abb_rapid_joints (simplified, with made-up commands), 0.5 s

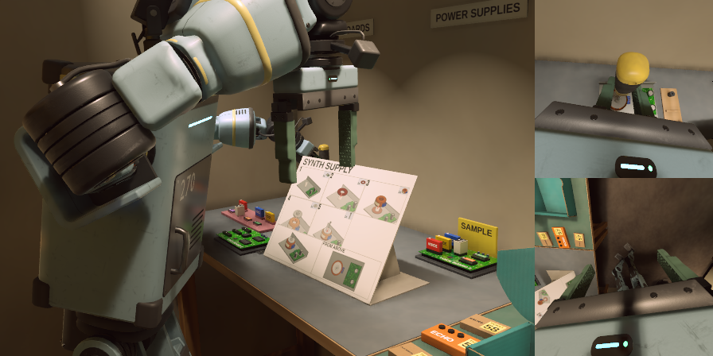R joints 125 67 -82 108 -70 115 -99, 368 -370 393, 0 0 -100, -57 -82 0, 110. L joints 116 119 -109 105 -119 40 -155, 315 731 190, 65 38 -65, 47 -88 -4, 30. Torso joints 503. Base. Camera 409 -1051 518, -15 97 -20, 99 15 -5
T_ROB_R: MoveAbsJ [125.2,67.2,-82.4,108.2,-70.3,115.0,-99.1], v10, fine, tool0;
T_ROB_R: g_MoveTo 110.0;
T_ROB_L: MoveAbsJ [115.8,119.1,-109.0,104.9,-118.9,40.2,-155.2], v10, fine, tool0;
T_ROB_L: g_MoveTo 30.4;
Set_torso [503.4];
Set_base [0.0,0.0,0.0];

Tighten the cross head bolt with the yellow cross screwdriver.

T_ROB_R: MoveAbsJ [125.2,67.1,-82.4,108.2,-70.3,115.1,-99.1], v10, fine, tool0;
T_ROB_L: MoveAbsJ [113.2,118.7,-107.6,100.6,-104.3,36.3,-172.5], v40, fine, tool0;
T_ROB_L: g_MoveTo 0.0;
Set_base [0.0,0.1,0.0];
